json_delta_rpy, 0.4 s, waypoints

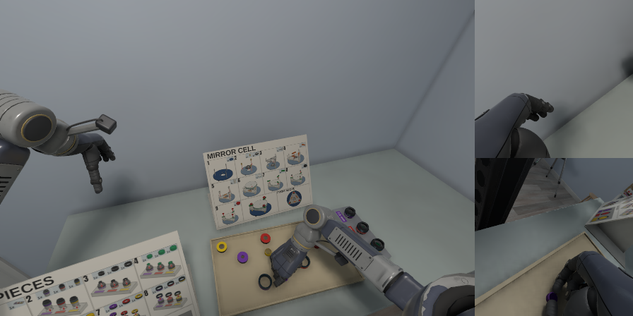R 344 -230 9, -1 0 -100, -38 92 0, 3, tips 18 32 107, 18 59 108, 7 43 69, -9 40 61, -20 39 55. L 568 210 364, 0 0 -100, -100 0 0, 96, tips 15 12 123, 21 -106 124, 4 -106 125, -13 -107 122, -28 -104 102. Base. Camera 117 -21 716, 75 -19 -63, -24 -97 0

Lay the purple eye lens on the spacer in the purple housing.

{"right": {"position": {"x": 0.0, "y": 0.1, "z": 3.8}, "grip": 0.01, "thumb": {"thumb_x": -0.3, "thumb_y": 1.7, "thumb_z": -1.4}, "index": {"index_x": 1.0, "index_y": -4.0, "index_z": -1.1}, "middle": {"middle_x": 0.0, "middle_y": 1.0, "middle_z": -1.6}, "ring": {"ring_x": -1.1, "ring_y": 1.1, "ring_z": -0.7}, "little": {"little_x": -0.2, "little_y": 0.9, "little_z": -0.5}}, "left": {"position": {"x": 0.1, "y": -0.2, "z": 0.0}}, "base": {"forward": 0.0, "left": 0.1, "turn_left": 0.0}}
